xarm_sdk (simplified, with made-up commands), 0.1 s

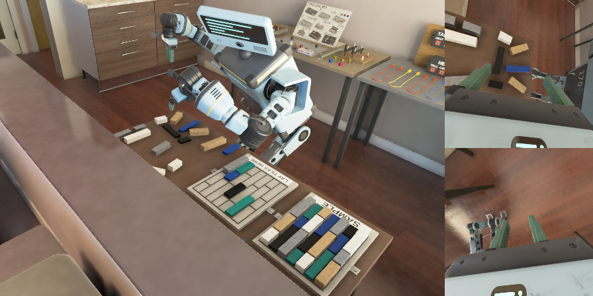R 364 -437 166, 0 0 -100, 0 -100 0, 41. L 510 97 188, -13 -63 -76, -95 -15 29, 110. Base. Camera 996 1269 842, -42 -70 -58, -88 47 6
right.set_servo_cartesian([364.4, -436.6, 165.9, -179.7, -0.2, 0.0])
right.set_gripper_position(314)
left.set_servo_cartesian([510.3, 96.7, 187.7, 159.4, -35.5, -68.7])
left.set_gripper_position(850)
base.move(0.0, 0.0, 0.0)

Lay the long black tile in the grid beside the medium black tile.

right.set_servo_cartesian([364.2, -436.6, 165.7, -179.7, -0.2, 0.0])
left.set_servo_cartesian([516.6, 75.7, 179.2, 163.4, -28.3, -73.0])
